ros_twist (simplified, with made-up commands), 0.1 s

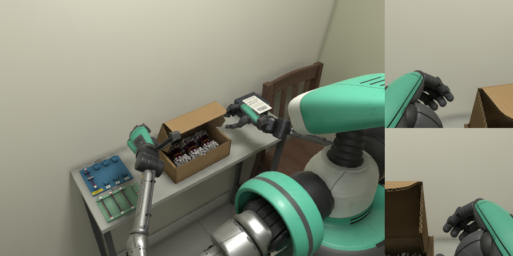R 550 -87 948, 58 53 -61, 81 -32 49, 34, tips 15 22 125, 21 71 126, 4 72 125, -13 72 122, -28 74 109. L 549 240 1011, 44 -55 -71, -90 -19 -40, 44, tips 15 -18 124, 21 -77 125, 4 -77 125, -13 -77 122, -27 -79 109. Base. Camera -170 584 1731, 62 -44 -65, -56 -83 2

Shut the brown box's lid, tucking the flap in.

right_twist: {linear: {x: 0.002, y: 0.048, z: -0.045}, angular: {x: -0.06, y: 0.01, z: -0.22}}
right_gripper: {position: 0.035}
right_thumb: {thumb_x: 0.000, thumb_y: 0.000, thumb_z: 0.000}
right_index: {index_x: 0.000, index_y: 0.000, index_z: 0.000}
right_middle: {middle_x: 0.000, middle_y: 0.000, middle_z: 0.000}
right_ring: {ring_x: 0.000, ring_y: 0.000, ring_z: 0.000}
right_little: {little_x: 0.000, little_y: 0.000, little_z: 0.000}
left_twist: {linear: {x: 0.030, y: -0.035, z: 0.103}, angular: {x: 0.42, y: 0.34, z: -0.02}}
left_gripper: {position: 0.045}
left_thumb: {thumb_x: 0.000, thumb_y: 0.000, thumb_z: 0.000}
left_index: {index_x: 0.000, index_y: 0.000, index_z: 0.000}
left_middle: {middle_x: 0.000, middle_y: 0.000, middle_z: 0.000}
left_ring: {ring_x: 0.000, ring_y: 0.000, ring_z: 0.000}
left_little: {little_x: 0.000, little_y: 0.000, little_z: 0.000}
cmd_vel: {linear: {x: 0.000, y: 0.000}, angular: {z: 0.00}}
